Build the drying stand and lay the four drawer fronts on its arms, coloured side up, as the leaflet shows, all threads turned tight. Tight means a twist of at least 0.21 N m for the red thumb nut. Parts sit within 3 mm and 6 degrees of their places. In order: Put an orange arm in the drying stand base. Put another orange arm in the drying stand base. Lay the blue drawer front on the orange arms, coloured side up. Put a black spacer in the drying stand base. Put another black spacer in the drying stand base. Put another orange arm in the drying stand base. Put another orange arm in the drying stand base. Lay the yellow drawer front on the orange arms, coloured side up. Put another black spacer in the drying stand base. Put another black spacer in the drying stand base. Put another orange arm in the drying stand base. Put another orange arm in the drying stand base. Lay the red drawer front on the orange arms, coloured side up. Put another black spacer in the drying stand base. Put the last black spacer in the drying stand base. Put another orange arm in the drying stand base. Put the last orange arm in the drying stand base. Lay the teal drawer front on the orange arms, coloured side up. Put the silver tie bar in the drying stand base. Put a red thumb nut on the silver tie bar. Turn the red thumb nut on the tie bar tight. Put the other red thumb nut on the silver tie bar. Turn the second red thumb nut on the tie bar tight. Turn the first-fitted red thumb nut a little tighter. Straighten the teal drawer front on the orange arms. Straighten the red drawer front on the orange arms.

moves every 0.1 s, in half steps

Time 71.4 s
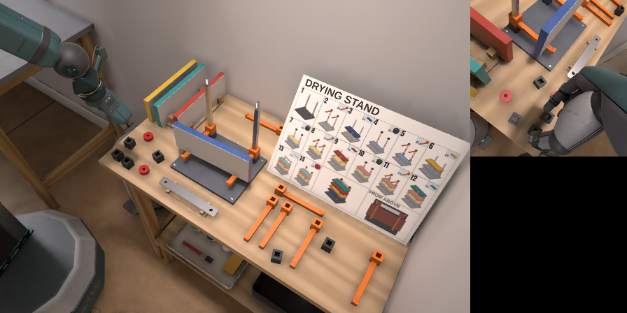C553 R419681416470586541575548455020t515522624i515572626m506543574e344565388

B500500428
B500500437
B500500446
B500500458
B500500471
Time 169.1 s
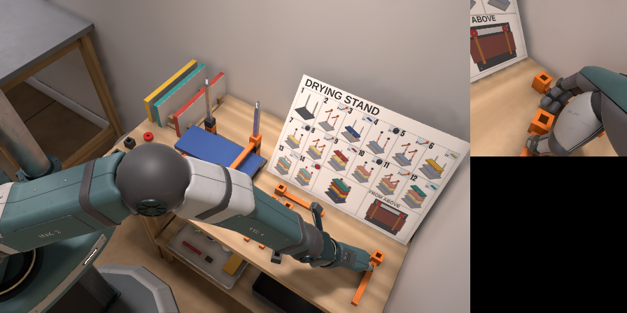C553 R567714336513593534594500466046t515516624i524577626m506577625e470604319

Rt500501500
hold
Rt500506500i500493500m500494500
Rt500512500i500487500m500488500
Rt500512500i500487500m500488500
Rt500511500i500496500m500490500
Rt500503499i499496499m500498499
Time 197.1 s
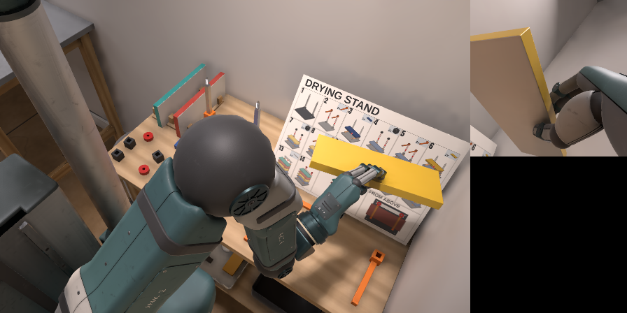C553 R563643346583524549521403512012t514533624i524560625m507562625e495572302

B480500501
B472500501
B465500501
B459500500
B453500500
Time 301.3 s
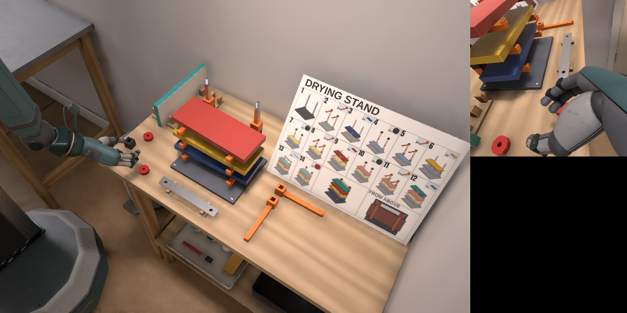C553 R420703413538562569575523438045t515517624i524577625m506577625e361579389

R448526520468466480500
R455522518472470481500
R465516512479478485500
R474512511485484489500
R485508508491490495500
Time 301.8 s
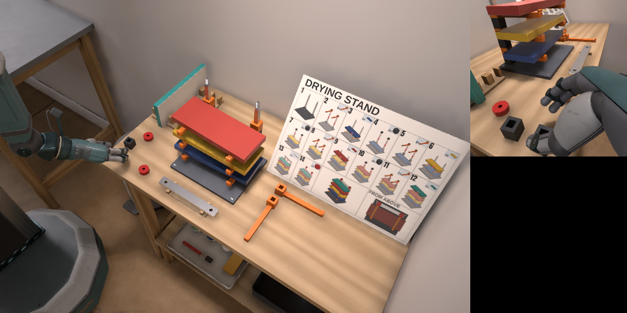C553 R410708416532570563589500454045t515517624i524577625m506577625e365585393

hold
hold
hold
R513504521500496500500
R523510540501492498500
R524516545501492498500
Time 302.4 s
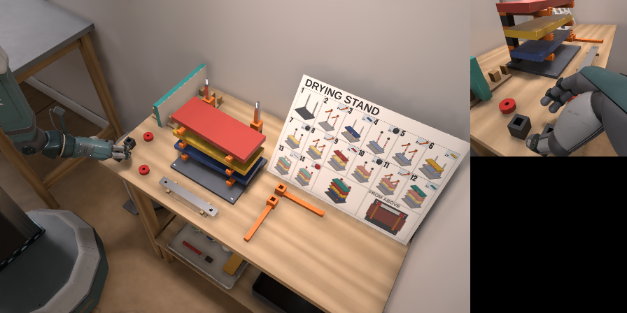C553 R412709420531571564590500457045t515517624i524577625m506577625e365587396

R520518537502494501500
R514518529502496501500
R510518524500496500500
R507516517
R505512510500498500500
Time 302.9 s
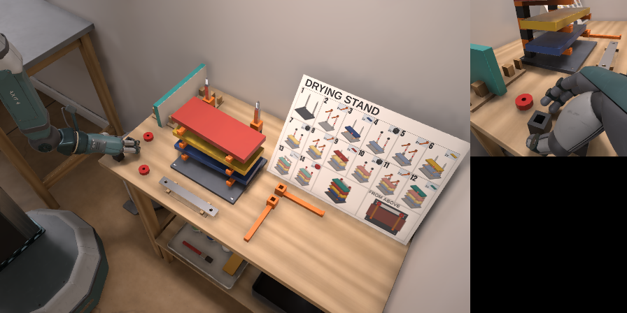C553 R416714428528570565592500461045t515517624i524577625m506577625e367592400

R503506505
hold
hold
hold
Rt500513500i500488500m500489500
hold
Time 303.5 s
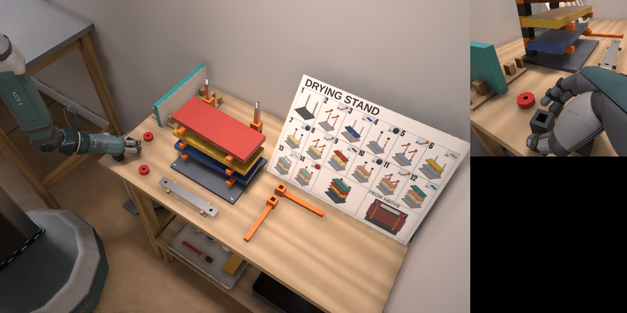C553 R416715428528570566592500461039t515520624i524574626m506574625e368593400

Rt500512500i500487500m500488500
Rt500504500i500494500m500495500
Rt500499500i499498500m500501500
R500500500t501512496i498494498m500496498
Rt502524492i498489496m500490496
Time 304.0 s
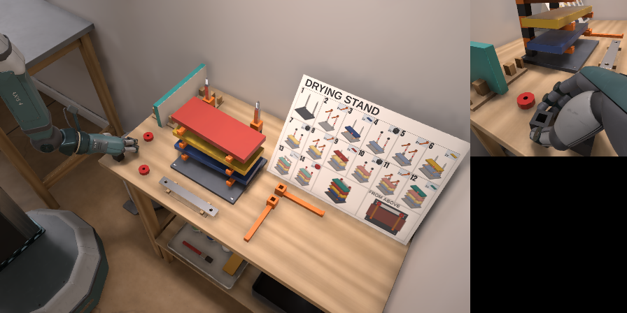C553 R416715428528570566592500461023t515527625i524565626m506565625e368593400

Rt503529489i498485495m499487495
R500494500t503527490i498485495
R500484500i498485495m499487495
R500474500
R500468500t503526490m500488495
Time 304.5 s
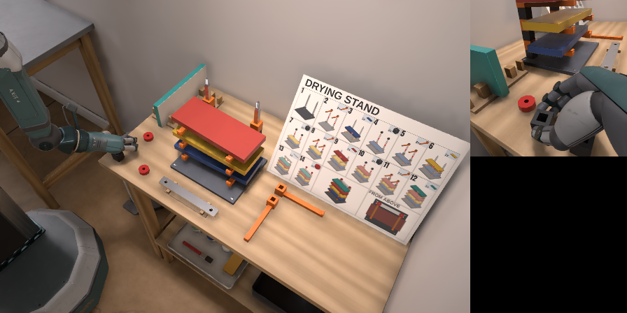C553 R416712428528570566592500461019t515530624i524564626m506564625e366590400

R502458499t503525491i497486495
R507446498t503524492i497487496m500489496
R521432492500502500500t503523492i498487496
R540418485500506500500m499490496
R553410478500508500500t503522493i498488496
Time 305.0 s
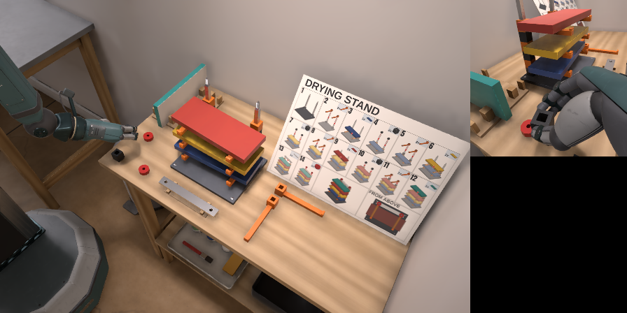C553 R420697427529570565591500459019t515530624i524564626m507564625e357577395

R559406476500508500500t503521493i498488496
R564404475500508500500
R566406474500510500500
R568410475500508500500
R574416476500508500500
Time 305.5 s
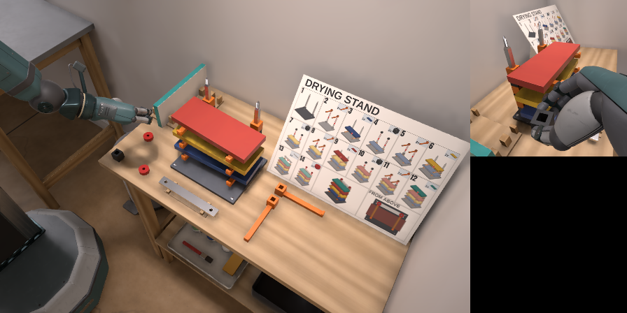C553 R437673421534570562588500452019t515530624i524564626m506564625e344566387

R584422479500508500500
R592430480500508500500
R598438481498506499500
R603448483499506498500
R607458486501506498500
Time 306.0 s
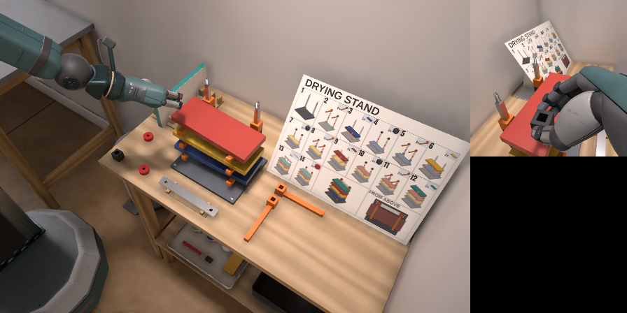C553 R461656417537571560585500447019t515530624i524564626m506564625e347567384

R610466489500506500500
R607474491
R603480491501504498500
R597484492501504498500
R592486494501504498500
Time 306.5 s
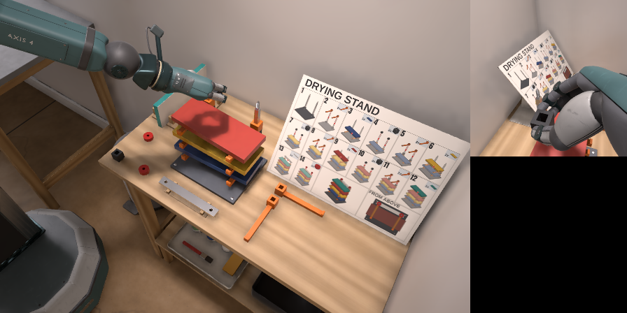C553 R488649415539571559583500444019t515530624i524564626m506564625e362580385

R583488494
R575488493
R566490495501502498500
R560490495501502498500
R547492495
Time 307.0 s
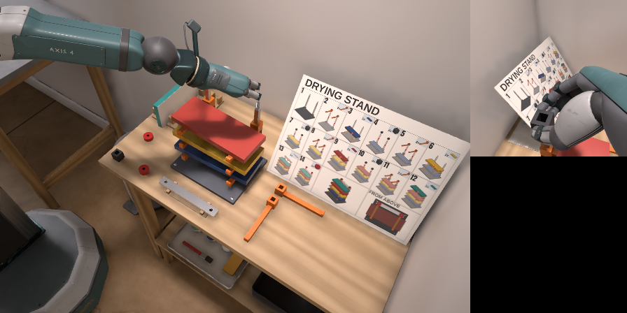C553 R507646414540571558582500443019t515530624i524564626m506564625e374597386

R537492496
R521496498
R509498498
hold
hold
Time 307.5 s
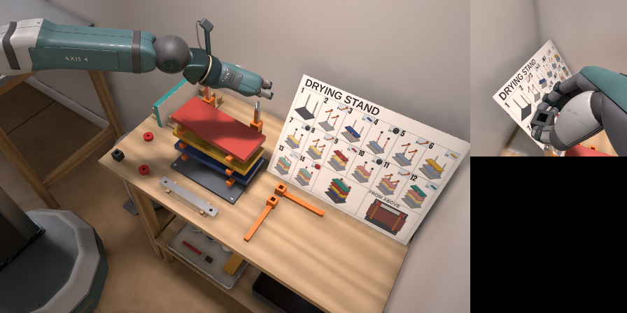C553 R512645414541571557582500442019t515530624i524564626m506564625e378605386

hold
R501514498499500502500
R501528498499500504500
R502532499499500504500
R500526500
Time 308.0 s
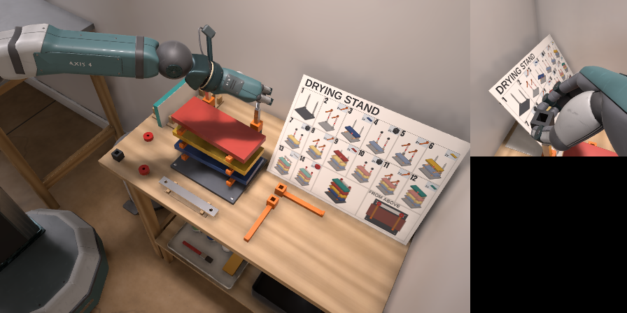C553 R512650413539572557582501442019t515530624i524564626m506564625e379607386

R498524499
R498524499
R501528498
R500532500
R500532500
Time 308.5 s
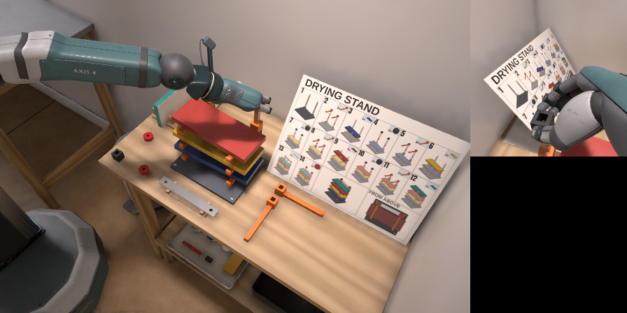C553 R512657413539572557582501442019t515530624i524564626m506564625e380609386

R500532500
R500536500
R500542500
R500542500
R500538500
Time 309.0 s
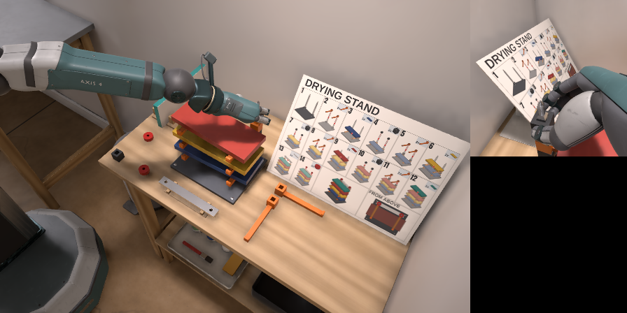C553 R512667413539572557582501442019t515530624i524564626m506564625e381612386

R500530500
R500520500
R500512500
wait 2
Rt502511497i499494498m500495498
Rt499500500i499500500m500499500
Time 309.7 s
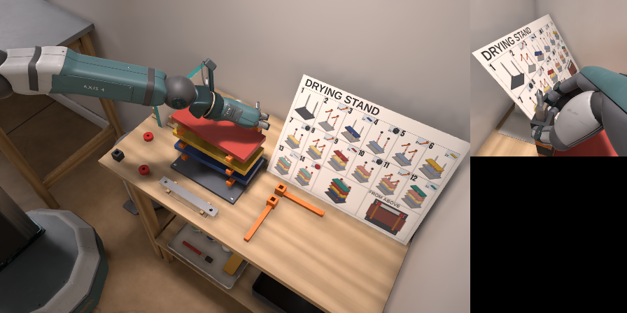C553 R512671413540572557582501442020t515529624i524564626m506564625e381614386

Rt500498500i500502500m500502500
Rt500496500i500504500m500504500
R500502500t500491500i500511500m500511500
Rt500489500i500512500m500512500
Rt500492500i500508500m500507500
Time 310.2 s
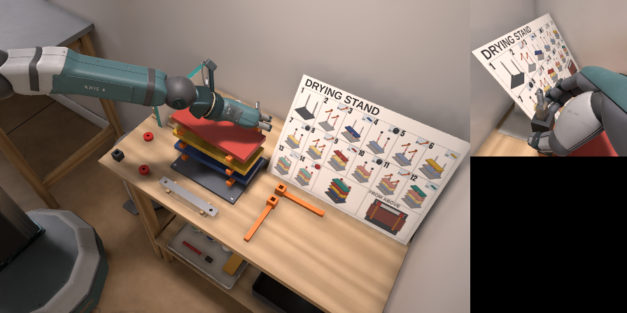C553 R512671413539572557582501442043t515518624i524576626m506576625e381614386

Ri500502500
Rt501499500
hold
R497494495
R491486489
R486478483500502500500
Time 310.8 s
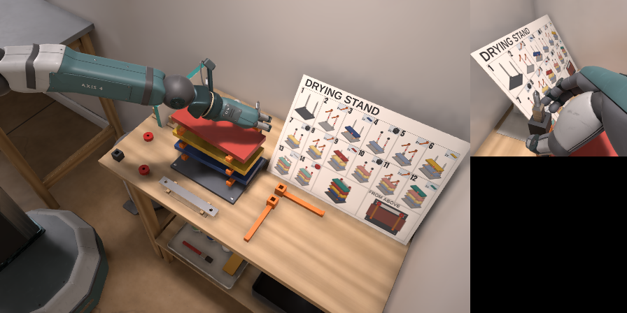C553 R512670412540572557582501442045t515516624i524577626m506577625e381612386

R483472480
R479472479498502501500
R471474479496498501500
R457478485489494501500
R440486492483488501500
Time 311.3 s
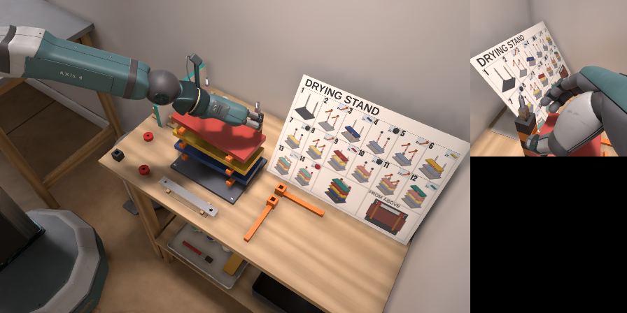C553 R503663407539575554583498444045t515516624i524577626m506577625e376599384

R425492500477482499500
R413496505473478500500
R404496507470476501500
R396496506468472501500
R389496508466470500500
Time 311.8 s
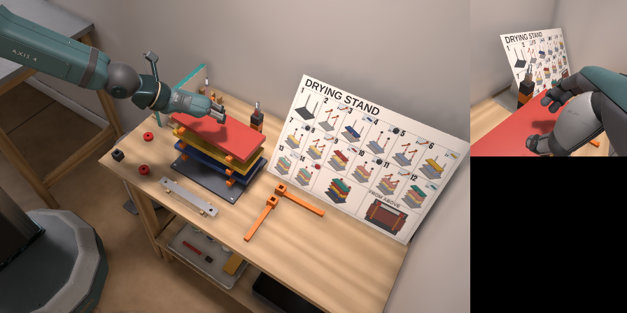C553 R479663407529587540592485464045t515516624i524577626m506577625e362580383

R386498510465468500500
R386502510465466500500
R386506512463464499500
R387514514463462499500
R388526516461460499500
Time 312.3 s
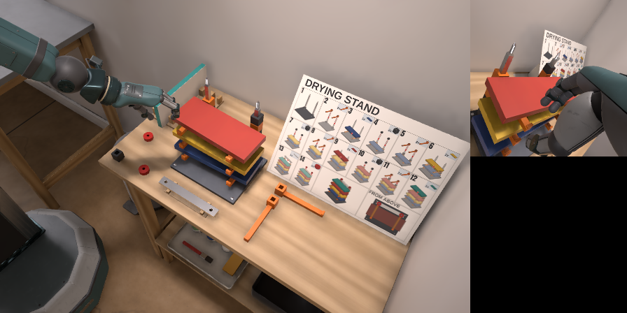C553 R449665408523596518597477500045t515516624i524577626m506577625e345566383

R394540520459456498500
R397550523457454497500
R405562526457450497500
R410572527457450496500
R416582529458448494500
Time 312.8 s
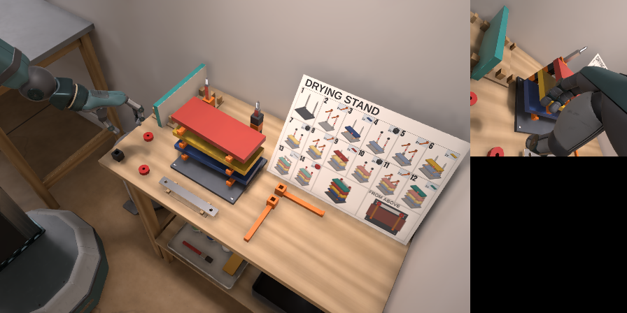C553 R424680413526596490586482548045t515516624i524577626m506577625e338562386

R420584528458448494500
R425580526462450493500
R432572523466456494500
R444560521473462494500
R456546516479470494500
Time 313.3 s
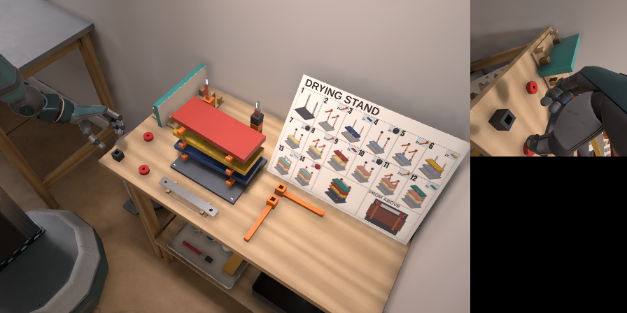C553 R408698418539588474559498581045t515516624i524577626m506577625e344567393

R472530510487480496500
R486514506
hold
hold
R500500500
R502512501
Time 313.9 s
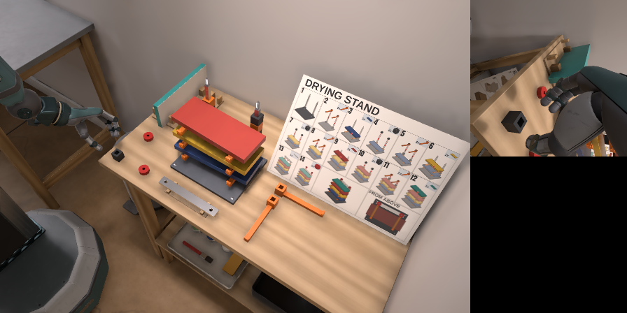C553 R405701419542587473553500585045t515516624i524577626m506577625e346569396

R503536503
R507550504
R510550501
R511540497500502500500
R510532495
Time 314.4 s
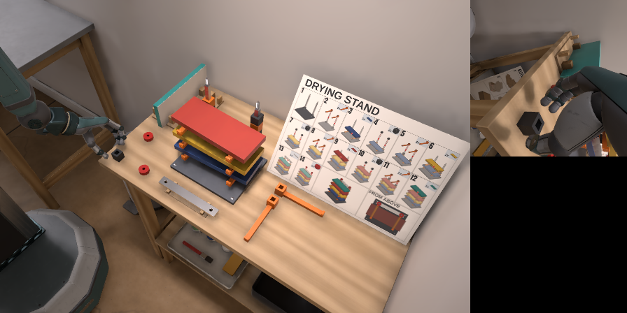C553 R407711419542587473554501584045t515516624i524577626m506577625e355577399

R510524495500502500500
R507518496501502498500
R506512495
hold
hold
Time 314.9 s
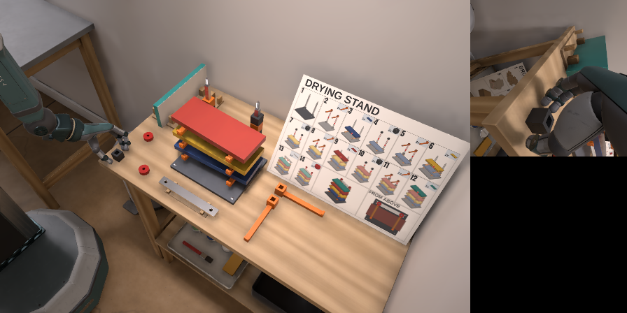C553 R409716418542587472555500583045t515516624i524577626m506577625e359581400

hold
Rt500512500i500487500m500488500
hold
Rt500512500i500487499m500488500
Rt500503500m500495500
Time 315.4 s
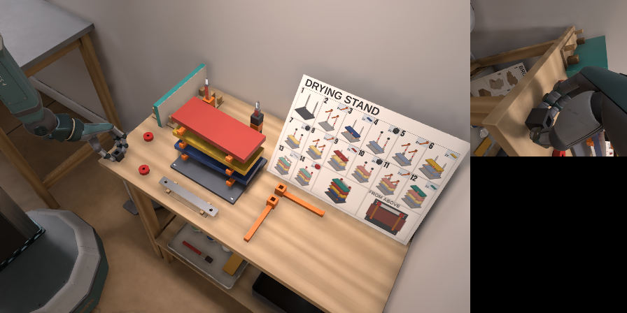C553 R409715418542587472555500583022t515527625i524564626m506565626e359581400

Rt500499500i500498500m500500499
Rt501512496i499494498m500496497
Rt502525492i498489496m499491496
Rt503530489i497485495m499487495
R500494500t504529488i497485494
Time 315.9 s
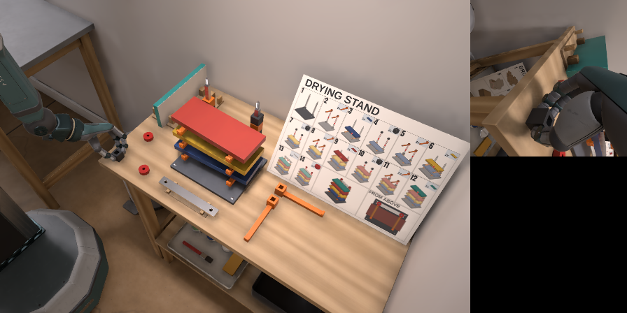C553 R409715418542587472555500583019t515529624i524563625m506564624e359581400

R500486500t504530488i497483494m500485494
R500476500t503528489m500486494
R500468500t503527490i498484495m499486495
R504458501t503526490i498485495m499487495
R511446503t503524491i498486495m499488495
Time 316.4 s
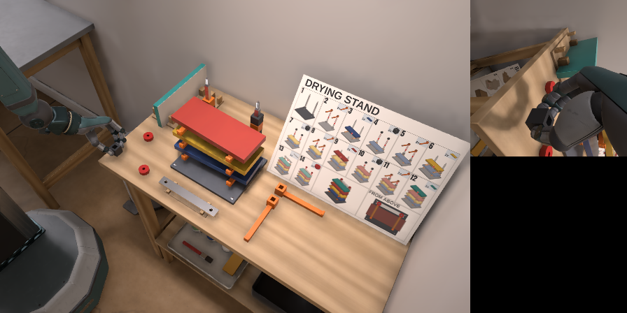C553 R409707418542587472555500583019t515529624i524563626m507564625e354576398

R528438511t503522493i498487496m499489496
R552432520499502502500t502521493i498488496m499490496
R572428526t502520494
R579424530t502519494i498489496m500491496
R583422531
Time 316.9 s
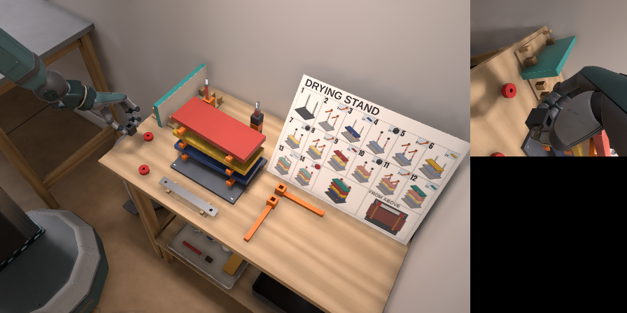C553 R425689424541587472556501583020t515528624i524562626m506563625e346568394

R583422531
R581424531501500498500
R581424531t502521493i498488496
R583424531
R583424531
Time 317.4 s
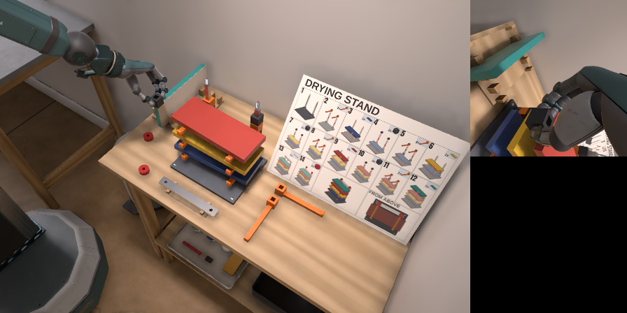C553 R446669432541587472556501583019t515528624i524562625m507563625e346568394

R581424531
R581424531
R579428530502502499500
R573434528
R561442525
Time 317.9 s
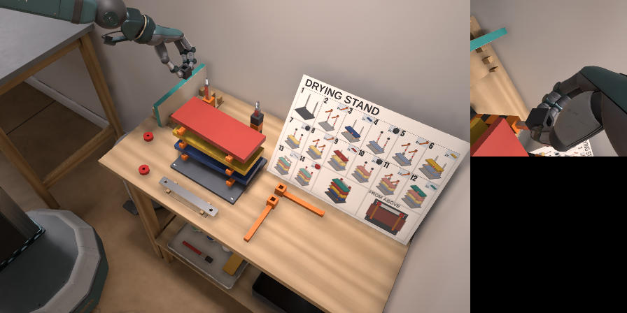C553 R465653439541587472557500582019t515528624i524562625m507563625e353575397

R549452519
R532468512
R515486505
R504496501
hold
hold
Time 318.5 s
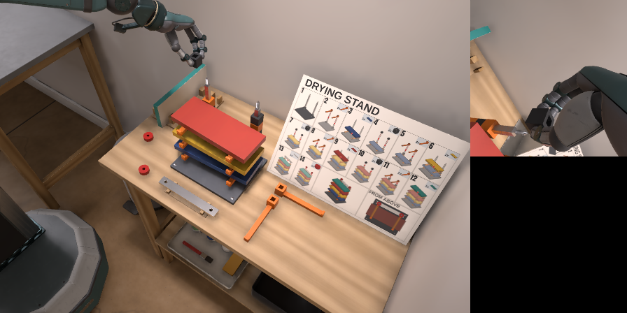C553 R472646442541587472557500582019t515528624i524562625m507563625e357579398

R519500487500504500500
R537502476502508499500
R537512474
R527518481502504499500
R511522491
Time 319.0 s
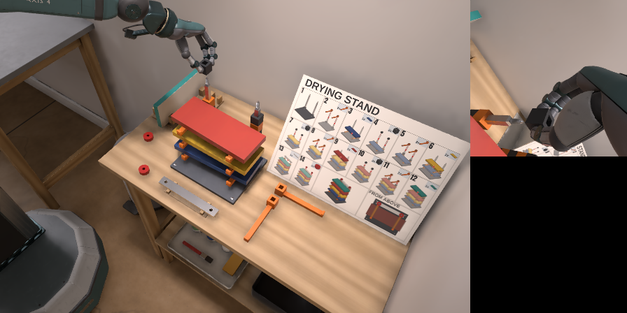C553 R479648437540587471560498580019t515528624i524562625m507563625e361583397

R504522495500502500500
R501522498500500500500
R500522500
R500524500
R500526500
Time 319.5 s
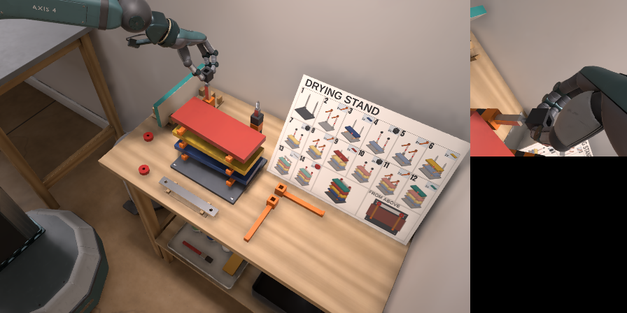C553 R479654437540587471561498580019t515528624i524562625m507563625e363585398

R500528500
R498528499
R498530499
R500532500
R500536500
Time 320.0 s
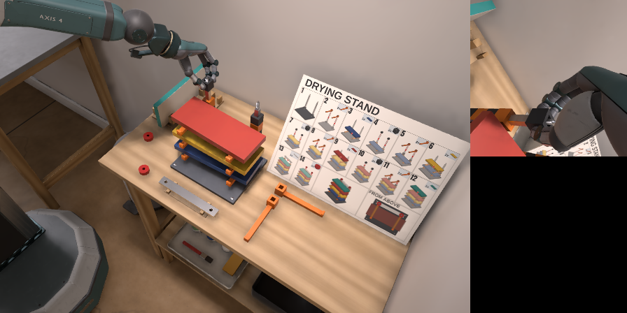C553 R479662437540587471561498580019t515528624i524562625m507563625e364587398

R500538500
R498536499
R500532500
R500524500
R500518500
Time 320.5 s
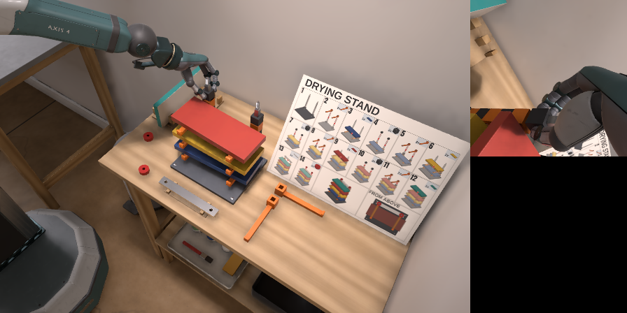C553 R479670437540587471561498580019t515528624i524562625m507563625e366590399

hold
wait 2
Rt502516495i499491497m499493497
Rt500506499i500497499m500498499
Rt500499500i500501500m500501500
Rt500497500i500503500m500503500
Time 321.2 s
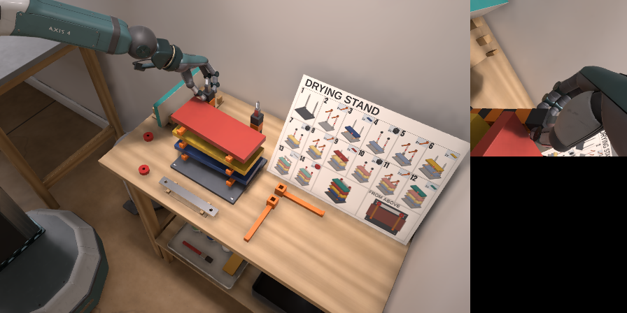C553 R479671437540587471561498580023t515526624i524564626m506565625e366590399

Rt500496500i499505500m500505500
Rt500488500i500514500m500513500
Rt500491500i500511500m500510500
Rt500495500
hold
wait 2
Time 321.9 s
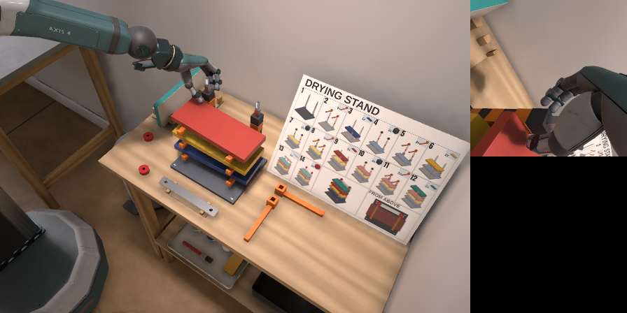C553 R479671437540587471561498580045t515517624i524577626m506577625e366590399

R495488503
R488474507500498500500
R478462510
R473458506504502501500
R461464492513512504500
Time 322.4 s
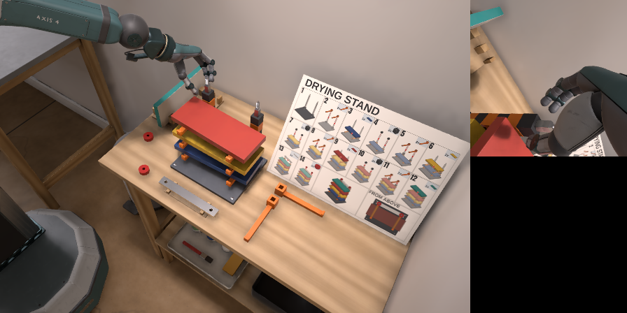C553 R474664438540588473561497579045t515517624i524577626m506577625e363585399

R447476474523524507500
R434488455533536508500
R427498445539542508500
R421510436543546509500
R420518434545548509500
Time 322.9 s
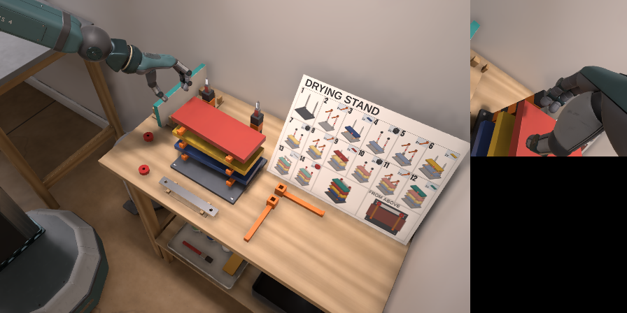C553 R456663427528596492584480550045t515517624i524577626m506577625e350571391

R422526435545548509500
R425530438541544508500
R435530445536538507500
R449524455528530504500
R470516474518518503500
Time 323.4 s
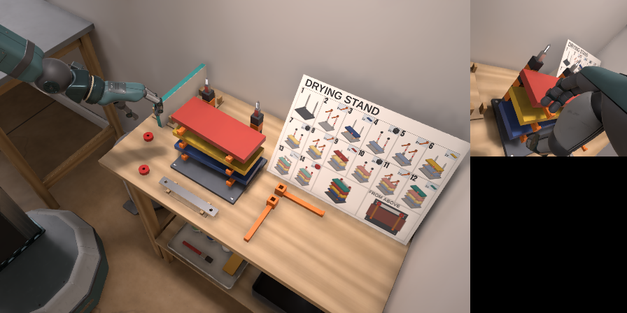C553 R439670414524596515596474511045t515517624i524577626m506577625e340564385

R491506489
R501502498
hold
hold
B507500500
B518500500
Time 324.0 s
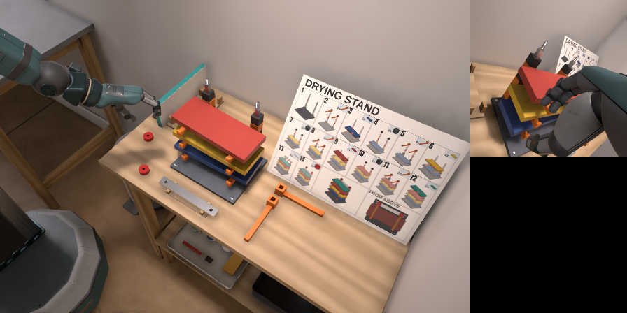C553 R439670414524596516596474510045t515517624i524577626m506577625e341563384

B532500500
B543500500
B553500500
B560500500
B566500500
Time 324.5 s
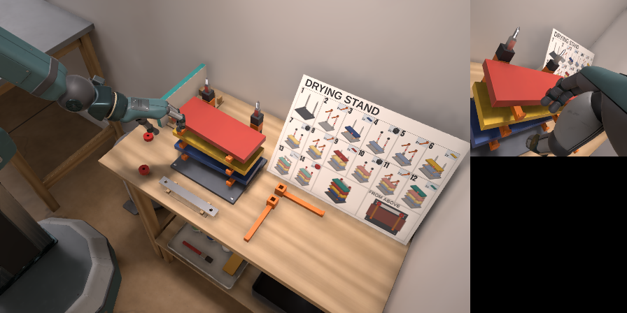C553 R458670401524596516596474510045t515517624i524577626m506577625e359563371

B568500500
B566500500
B561500500
B555500500
B547500500
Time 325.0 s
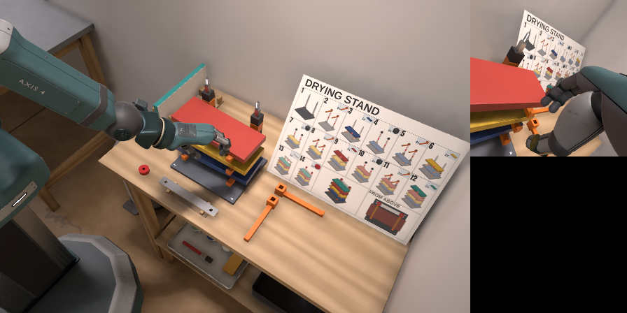C553 R483670383524596516596475510045t515517624i524577626m506577625e386563353

B536500500
B523500500
B510500500
hold
hold
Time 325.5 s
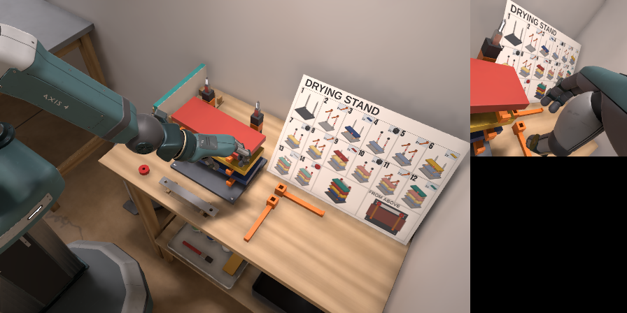C553 R494670375524596516596475510045t515517624i524577626m506577625e395563346

hold
hold
hold
hold
R511520493510510501500
